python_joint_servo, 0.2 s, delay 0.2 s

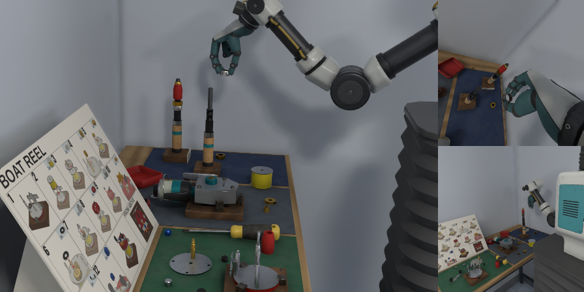R joints 45 5 90 -9 -100 17, 595 -305 1079, 0 0 -100, 92 -40 0, 18, tips 15 29 124, 23 63 125, 6 62 126, -10 43 56, -22 42 51. Torso joints 396. Base. Camera 368 1145 1334, 15 -94 -31, -98 -17 4
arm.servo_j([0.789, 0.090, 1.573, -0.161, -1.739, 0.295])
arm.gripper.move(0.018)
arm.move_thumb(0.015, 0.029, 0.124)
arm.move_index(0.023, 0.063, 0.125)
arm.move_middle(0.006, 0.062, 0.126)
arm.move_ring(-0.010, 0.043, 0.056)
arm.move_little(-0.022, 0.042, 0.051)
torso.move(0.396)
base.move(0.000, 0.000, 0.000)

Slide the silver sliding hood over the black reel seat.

arm.servo_j([0.820, -0.012, 1.490, -0.158, -1.660, 0.182])
arm.gripper.move(0.004)
arm.move_thumb(0.015, 0.040, 0.121)
arm.move_index(0.023, 0.058, 0.124)
arm.move_middle(0.006, 0.056, 0.123)
arm.move_ring(-0.010, 0.044, 0.056)
arm.move_little(-0.021, 0.042, 0.051)
